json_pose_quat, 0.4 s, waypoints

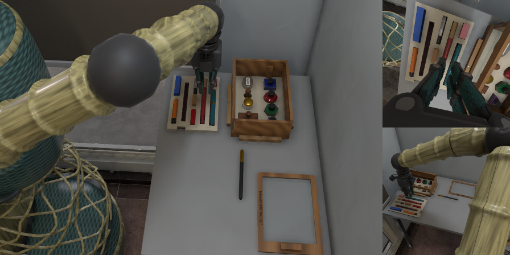R 611 112 98, 0 0 -100, 100 -5 0, 14. Camera 592 -820 1074, -2 62 -78, 100 1 -1
{"arm": {"position": [0.611, 0.112, 0.098], "rotation": [0.001, 0.724, 0.690, 0.002], "gripper": 0.014}}

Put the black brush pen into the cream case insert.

{"arm": {"position": [0.639, 0.029, 0.121], "rotation": [0.000, 0.727, 0.687, 0.002], "gripper": 0.022}}
